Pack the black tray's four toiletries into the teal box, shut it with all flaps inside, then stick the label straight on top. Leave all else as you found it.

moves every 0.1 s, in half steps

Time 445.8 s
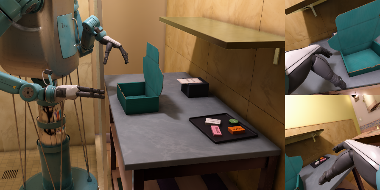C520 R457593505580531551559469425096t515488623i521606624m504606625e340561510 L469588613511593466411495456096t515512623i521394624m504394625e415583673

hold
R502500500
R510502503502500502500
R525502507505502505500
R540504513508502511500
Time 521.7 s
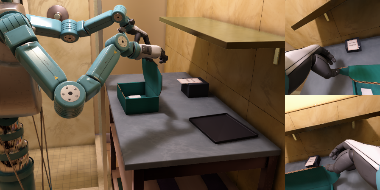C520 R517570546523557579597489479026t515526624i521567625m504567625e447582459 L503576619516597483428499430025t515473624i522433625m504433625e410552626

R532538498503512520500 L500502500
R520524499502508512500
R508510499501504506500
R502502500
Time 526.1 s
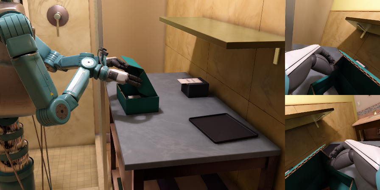C520 R497596551578541547553494416000t517540623i522554624m504553624e423605488 L484596603591542496493506400000t517461624i520447624m504448624e385591623

R477542497501494492500 L479542491504504497500
R481538496499494496500 L483540494504504499500t499490496i500509496m500502499
R488530498500496498500e491500479 L487534494t500496499i500503499m500501500
R492522501500496498500 L493524495t501500500i500499500m500499500
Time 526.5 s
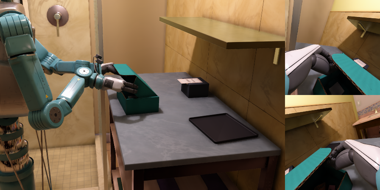C520 R494602550580536548554492416000t517539624i522553623m504552624e419606483 L480602602592540496492508401000t517462624i520447624m504448624e380594624

R496512503 L497516496t500501499i500498500m500498500
Lt500501499i500498500m500497500
Lt499502500i500498500m500497500
Lt499506500i500494500m500493500
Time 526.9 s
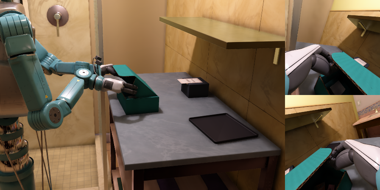C520 R494603550580536549555492417000t517539624i522553623m504552624e419606482 L480604602591541496492508401005t517464624i520443624m504445624e379595624

Lt499508501i500490501m500490501
L502500500i500490501
Li501496500m500495501
Rt498514494i498492497m501499500 L500500500t499502500i501500500
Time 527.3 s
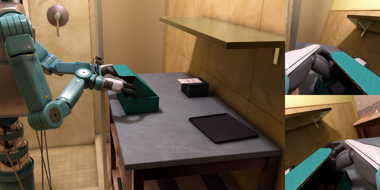C520 R494603550580536549555492417000t517539624i522553623m504552624e419606482 L480604602591541495491508401022t516471624i521434625m504435625e379595624

Rt497512495i498494498m501500500 L490498499
Rt497511496 L478496499
Rt498510496i500495498m500501500 L461492497500502500500e478504519
Rt498509497i500496499 L447486495500504500500t500503500i500497500m500497500e471504526
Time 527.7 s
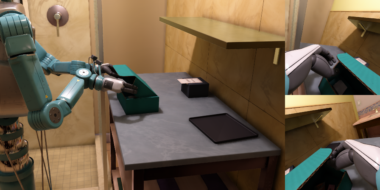C520 R494603550579536549555492417000t516539624i521553623m505553624e419606482 L474602601591541494490508401022t515472624i521435625m504435625e376596626

Rt498508497 L445476493501510506500t500509500i500491500m500491500
Rm500499499 L449464495501518510500t500514500i500486500m500486500
Rt498507497 L459454495500526514500t500516500i500485500m500484500
L469448494500530516500t500511500e491474552
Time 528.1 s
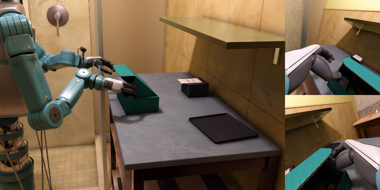C520 R493603550579536549555492417000t516539624i521554624m505553624e419606482 L464594599586548481475507403054t515487624i521419625m504419625e370595634

L485444492500532518500e507464550
L501444492502532518500i500498500e520460542
Ri500496499 L519446489502532518500e532454532
L535448489503532520500e544450524
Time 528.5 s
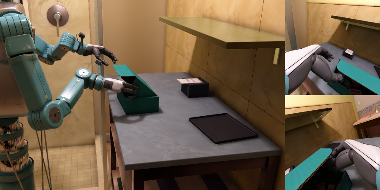C520 R494603550579536549555492417000t516539624i521554624m505553623e419606482 L464583597572560464453504412060t515491624i521416625m504415625e374586643

L545452488503532520500e551446517
L549458485503532520500
L550468481503532520500
L549482475500532518500
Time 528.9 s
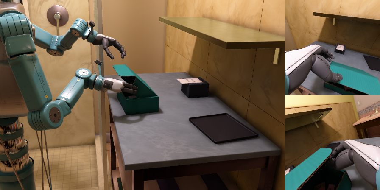C520 R493603550579536549555492417000t516539624i521554624m505553623e419606482 L474575592552570450433497426061t515491624i521416625m504415625e385575645

L548500469498532518500
L548512463498532518500
L547522459498532518500
L545530458498532516500
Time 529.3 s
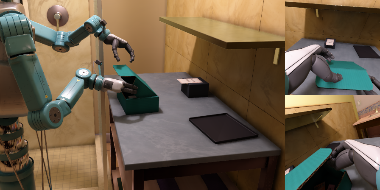C520 R493603550579536549555492417000t516539624i521554624m505553623e419606482 L483579584528575440418486444061t515491624i521416625m504415625e394569641

L537534463498528512500
Rt498505498i500497499 L526536468499522508500
Rt499502500i500499500 L512534480502512502500e507502489
Rt500499500i500501500m500501500 L498534488501504496500e492512501
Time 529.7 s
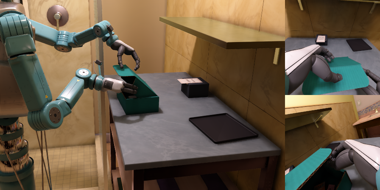C520 R493603550579536549555492417001t516538624i521554624m505553623e419606482 L487586578516576437412482456061t515491624i521416625m504415625e399567635

Rt500499500i500502500m500502500 L492526497501502494500
R501506504t500498499i500502500m500503500 L492516499501500494500
Rt500497500i500502500m500503500 L496510499
Rt500494500i500506500m500507500
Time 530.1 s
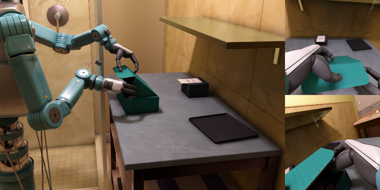C520 R493603550579537549555492417006t516535624i521557624m505556623e418606482 L486589577519576437411486456061t516491624i521416625m504415625e396570636

Rt500493501i500509501m500508502
Ri500509501m500507502
Rt499497500i500504501 Lm500501501
hold
hold
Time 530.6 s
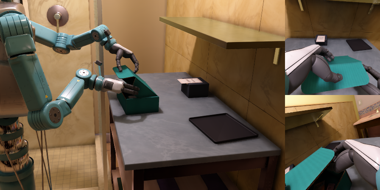C520 R493604550579537549556492417021t515529624i521566625m504565625e419606482 L486589577519576437411486456061t515491624i521416625m504415626e396570636

Rt500499500m499501500 Lt499499500
hold
R496500497m500501500
R485498492
R467492482
R454488472498498502500t500499500i500501500m500501500
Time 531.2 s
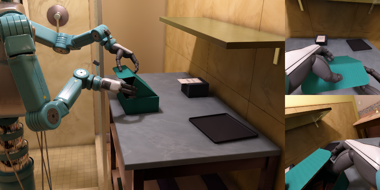C520 R490603548579537549556492417022t515528624i521566625m504566625e416607480 L486589577519576437411486456061t515491624i521416625m504415626e396570636

R467482464497490504500e493490444 Lm500502499
R492478459495480507500 Lt498498500
R518472453493474509500
R530468452491468509500
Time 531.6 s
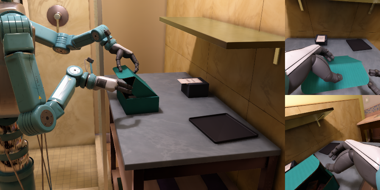C520 R487598540570543558566492425024t515528624i521566625m504566625e417602465 L486589577519576437411485456061t515491624i521416625m504415625e396570636

R539466457489464511500
R542470464489464511500e558414406
R546476482489466511500e561412429 Lm499502500
R553484501490466513500
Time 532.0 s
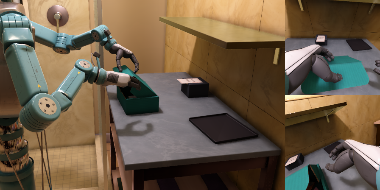C520 R495593533549552570584493446024t515528624i521566625m504566625e429585446 L486589577519576437411485456061t515491624i521416625m504415625e396570636

R560492526488466514500
R567500546488468514500 Lt500499500m500503500
R570506559488468514500 L500502502
R571510567486468516500
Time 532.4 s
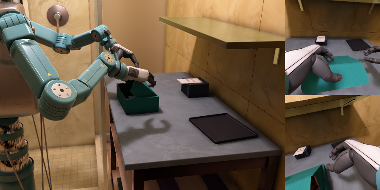C520 R508592542525563574595499468024t515528624i521566625m504566625e442577449 L486589577519576437411486456060t515491624i521416625m504416625e396570636

R568514574486466514500
R561520579486466514500 Lm499502500
R551530582485466512500
R544538585485466510500
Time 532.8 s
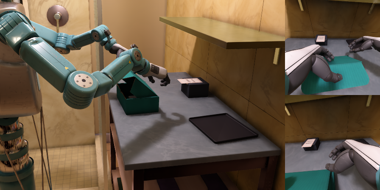C520 R520596557501571570599507492024t515528624i521566625m504566625e456574465 L486589577519576437411486456060t515491624i521416625m504416625e396570636

R534548590483468510500
R524556592483468508500
R518560590483468508500
R513560581485470506500
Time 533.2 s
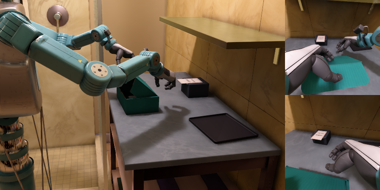C520 R527607575480578559598514515024t515528624i521566625m504566625e463571488 L486589577519576437411486456060t515491624i521416625m504416625e396570636

R500552559488478504500
R486544532492488503500
R483530510
R486520502
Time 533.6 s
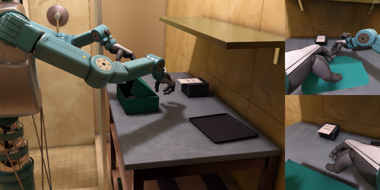C520 R525616582472580553595518524024t515528624i521566625m504566625e464571499 L486589577519576437411486456060t515491624i521416625m504416625e396570636

R492510501
R496504501
Lt500499501
hold
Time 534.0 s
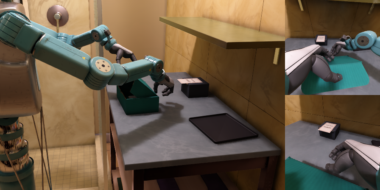C520 R524617582472580552595518524024t515528624i521566625m504566625e463572499 L486589577519576437411486456060t515490625i521416625m504416625e396570636

L500502500500500500500
R496500499 L498508498503500492500t500499500
R492500499 L494514499506500481500t500498499i500503500
R494500499 L496518499508498473500t500495499i500505500m500502500
